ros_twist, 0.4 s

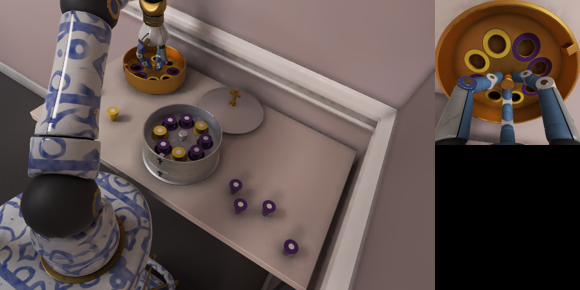R 609 255 48, 1 0 -100, 24 97 0, 18, tips 0 -17 146, 15 8 146, -15 8 146. Base. Camera -44 -277 664, 60 23 -77, 51 -85 14

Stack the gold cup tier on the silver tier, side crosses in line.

twist: {linear: {x: -0.005, y: -0.008, z: 0.077}, angular: {x: 0.00, y: 0.00, z: 0.09}}
gripper: {position: 0.003}
thumb: {thumb_x: 0.000, thumb_y: 0.003, thumb_z: -0.003}
index: {index_x: -0.003, index_y: -0.003, index_z: -0.003}
middle: {middle_x: 0.003, middle_y: -0.001, middle_z: -0.003}
cmd_vel: {linear: {x: 0.000, y: 0.000}, angular: {z: 0.000}}
